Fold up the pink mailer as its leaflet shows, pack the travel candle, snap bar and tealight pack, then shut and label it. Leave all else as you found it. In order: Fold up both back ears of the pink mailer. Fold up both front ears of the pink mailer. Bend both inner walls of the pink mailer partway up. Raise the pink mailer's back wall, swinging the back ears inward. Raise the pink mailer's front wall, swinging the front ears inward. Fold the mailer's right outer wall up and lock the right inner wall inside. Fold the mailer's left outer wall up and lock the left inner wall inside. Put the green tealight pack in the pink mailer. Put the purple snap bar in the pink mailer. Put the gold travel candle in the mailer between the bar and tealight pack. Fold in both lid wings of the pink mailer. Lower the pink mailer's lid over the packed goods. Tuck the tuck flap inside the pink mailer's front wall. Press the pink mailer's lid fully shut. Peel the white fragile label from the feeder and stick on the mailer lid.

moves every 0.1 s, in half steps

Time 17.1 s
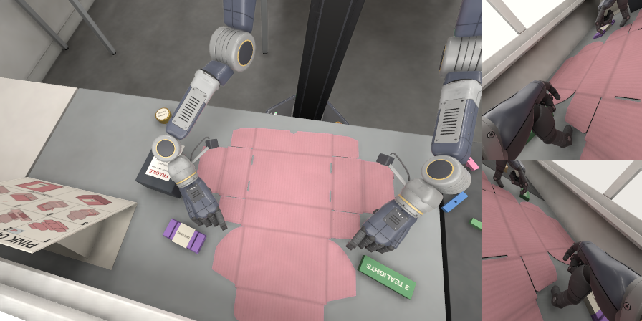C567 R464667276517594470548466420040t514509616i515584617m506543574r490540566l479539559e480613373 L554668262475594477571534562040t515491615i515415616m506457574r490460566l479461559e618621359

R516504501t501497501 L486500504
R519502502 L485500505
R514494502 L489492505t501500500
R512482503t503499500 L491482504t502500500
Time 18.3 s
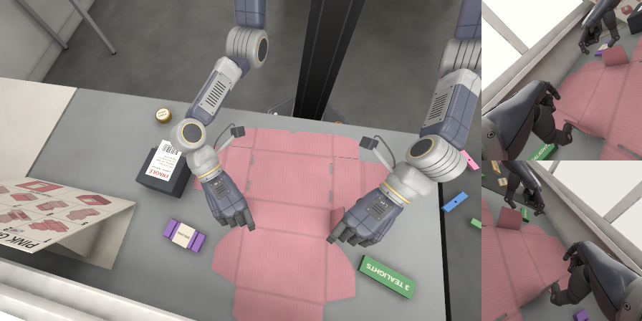C567 R485650273517594471549466420035t519514614i515584617m506543574r490540566l479539559e489618377 L537650265475594477571534562035t517486614i515415616m506457574r490460566l479461559e615620354

R568524490 L431508512t505502500
R561534494t500496501 L437516512t502504501
R552544498t499496501 L446526512t500505502
R539548499t498497501 L452534511t499505502
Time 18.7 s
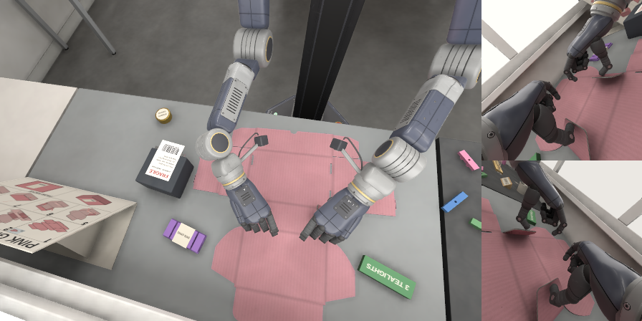C567 R497658271518594471549466420039t519510615i515584617m506543574r490540566l479539559e494620379 L524655267475594478571534562038t520489615i515415616m506457574r490460566l479461559e609619351

R524544500t497498501 L463540511t498504501
R512536501 L475544507t497503500
R503530501t497499500 L486540504t497502500
R498518501 L493532503t497501500
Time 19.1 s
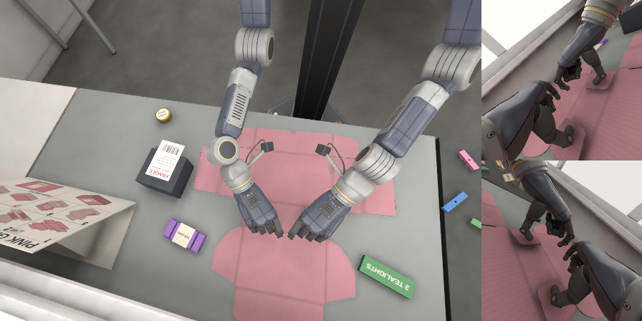C567 R499665271518594470548465420039t517510614i515584617m506543574r490540566l479539559e494619379 L519663268475594477571534562041t517492615i515415616m506457574r490460566l479461559e606619350

R485478505 L498526501t497500500
R466438507t498497501 L502516499e505494491
R440420508 L517478499
R422434512501500497500t499500500 L535438495t498500501
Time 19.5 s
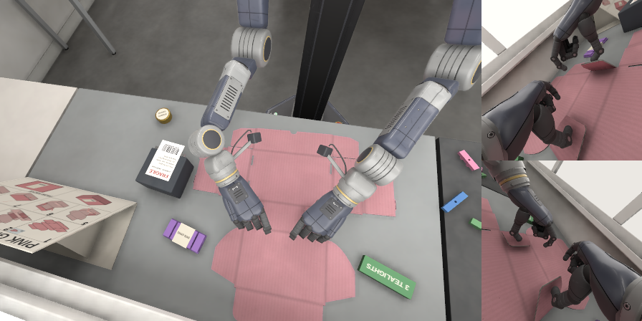C567 R490653272518594470548465420041t515508615i515584617m506543574r490540566l479539559e492619379 L522662267475594478571534562041t515492615i515415616m506457574r490460566l479461559e607619350

R416458510510508489500t500501500 L558420493
R422484508520516477500 L578432492501500502500t500499500
R433510503526522466500 L583458488513494509500
R447530500528524461500 L578484483525486517500
